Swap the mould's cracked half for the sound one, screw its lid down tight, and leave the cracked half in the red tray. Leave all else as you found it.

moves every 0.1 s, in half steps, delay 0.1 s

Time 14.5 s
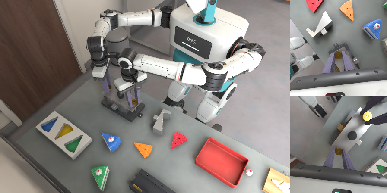C551 R448689417500600500493500400029e449639490 L481689394500600500419500441029e553627375

hold
R504500498501500498510 L502500501500500500510
R503500499501500498507 L502500501500500500507
hold
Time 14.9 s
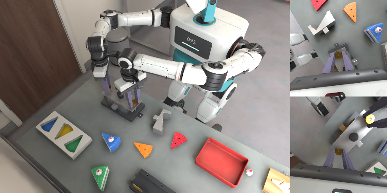C551 R448689417500600500498500400029e449639489 L481689394500600500423500437029e553627375

R503500499500500500500
R501500498500508500500 L498500499500510500500
R500500500500550500500 L498500499500550500500
R500500500500594500500 L500500500500594500500
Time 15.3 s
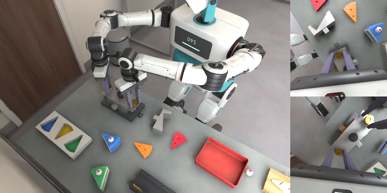C551 R448688416500600500496500400036e449639489 L481689394500600500421500439036e553627375

R500500500500614500500e501490503 L500500500502614501500
R500500500500618500500 L500500500500616500500
R500500500500618500500 L500500500500616500500
R500500500500616500500 L500500500500618500500
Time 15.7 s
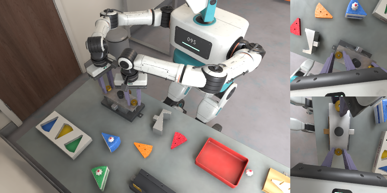C551 R448688416500600500425500433036e449638490 L481689394500600500401500514036e553629374

R500500500500616500500 L500500500500618500500
R500500500500618500500 L500500500500618500500
R500500500499618502500 L500500500500616500500
R500500500499616502500 L500500500500616500500
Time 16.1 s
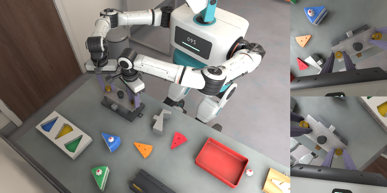C551 R448689416500600500401500517036e449637490 L481689394500600500450500586036e552631374

R500500500500616500500 L500500500500618500500
R500500500500618500500e502490501 L500500500500618500500
R500500500500618500500 L500500500502616501500
R500498500500616500500 L500500500500616500500
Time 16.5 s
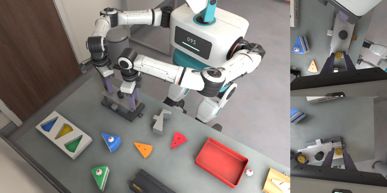C551 R448689416500600500452500588036e449636490 L481689394500600500536500593036e552633374

R499500502500616500500 L500500500500618500500
R500500500500618500500 L499500502500618500500
R500500500500618500500 L500500500500616500500
R500500500500610500464 L500500500500610500464
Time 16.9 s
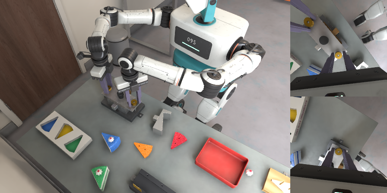C551 R448688417500600500539500592036e449635490 L481689394500600500595500530036e552634373

R500500500500572500500 L500500500500574500500
L500500500500524500500
R500500500500462500500 L501500498500460500500
R500500500500408500500 L501500498500408500500
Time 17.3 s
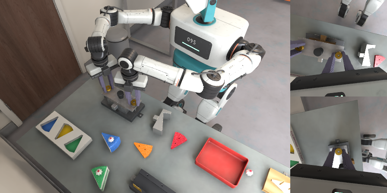C551 R448688416500600500581500559029e449634490 L481689394500600500597500476029e552635373

R500500500500386500500e500498500 L501500498501386498500
R500500500500382500500 L501500498501382498500
R500500500500382500500 L503500499500382500500
R498500499500382500500 L503500499498382499500
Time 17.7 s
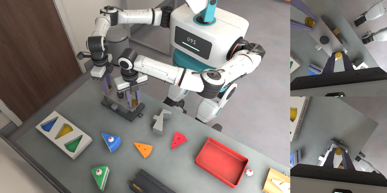C551 R448688417500600500515500599029e449635491 L481689394499600500586500552029e552634373

R498500499500384500500 L503500499499382497500
R499500497500384500500 L503500499501382498500
R499500497500382500500 L503500499501382498500
R499500497500382500500 L503500499501384498500e503486502
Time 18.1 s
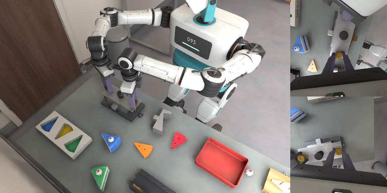C551 R448688417500600500432500574029e449636490 L480689394499600500512500599029e552633373

R499500497500384500500 L502500501500384500500
R499500497500384500500 L502500501500382500500
R499500497500382500500 L502500501501382498500
R502500497500382500500 L502500501501382498500
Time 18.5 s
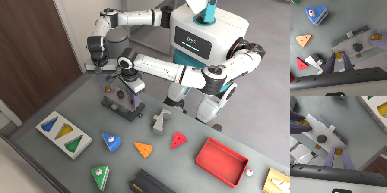C551 R448688417500600500400500493029e449638490 L481688394500600499430500572029e553630374

R502500497500382500500 L502500501500384500500
R502500497498382499500e500498500 L502500501500384500500
R502500497498382499500 L502500501500382500500
R502500497500390500510 L502500501500390500510
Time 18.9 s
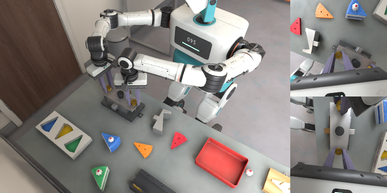C551 R448688417500600500444500417029e449638490 L481688394500600500400500490029e553628374

R502500497500426500507 L502500501500428500507
R504500498498474499500
R503500499500538500500 L502500501500538500500
R500498500500592500500 L500500500500592500500
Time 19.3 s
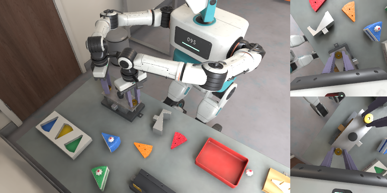C551 R448688416500600500495500400039e449639490 L481688394500600500420500440032e553626375

R498500499500614500500 L498500499500614500500
R499500502500618500500 L500500500500618500500
R500500500500618500500 L500500500500618500500
R500500500500618500500 L500500500500616500500
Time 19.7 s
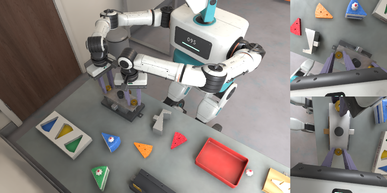C551 R448688416500600500426500433036e449638490 L481688394500600500401500514036e553629374

R500500500500616500500e501490503 L500500500500616500500
R500500500500616500500 L500500500500618500500
R502500501500618500500 L500500500500618500500
R500500500500618500500 L500500500500618500500
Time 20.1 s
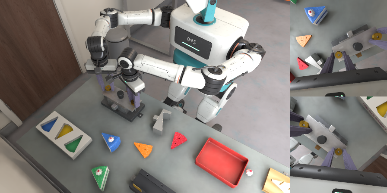C551 R448688416500600500401500517036e449637490 L481688394500600500449500586036e553630374

R500500500500616500500 L500500500500618500500
R500500500500616500500 L500500500500616500500
R500500500500618500500 L500500500500616500500
R500500500500618500500 L500500500500618500500
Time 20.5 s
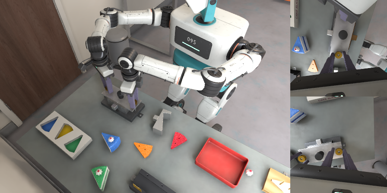C551 R448688416500600500452500587036e449636490 L481688394500600500536500593036e552632373

R500500500500616500500 L500500500500618500500
R500500500500616500500e502488501 L500500500501616498500
R500500500502618501500 L500500500501616498500
R500500500502610501464 L500500500500610500464
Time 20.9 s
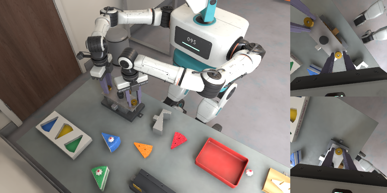C551 R448688416500600500538500592036e449635490 L481688394500600500595500530036e552634373

R500500500500574500500 L500500500500574500500
R500500500500534500500 L500500500500532500500
L503500499500510500500
hold
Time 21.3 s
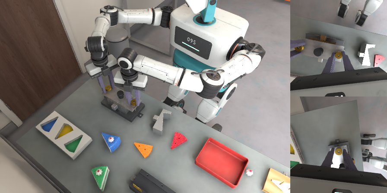C551 R448688416500600500582500557036e449634490 L481688394500600500596500474028e552635373

hold
hold
hold
R500500500500450500500 L502500501500450500500
R500498500500400500500 L502500501500400500500
